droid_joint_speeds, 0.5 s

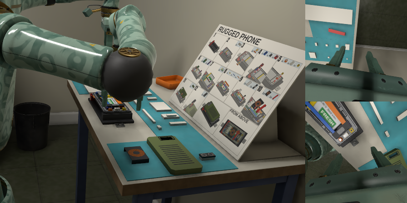R joints 97 46 -76 127 -134 124 -30, 434 -171 68, 1 0 -100, 92 -40 0, 79. L joints 114 60 -88 111 138 -119 86, 502 291 112, 0 0 -100, 11 99 0, 58. Torso joints 181. Base. Camera 168 -1055 403, 35 88 -33, 94 -34 10

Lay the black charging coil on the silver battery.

[-0.27, 0.67, 0.24, 0.07, 0.00, -0.07, 0.68, 0.28, 0.00, 0.00, 0.00, 0.00, 0.00, 0.00, 0.00, 0.47, 0.000, 0.000, 0.000, 0.000]
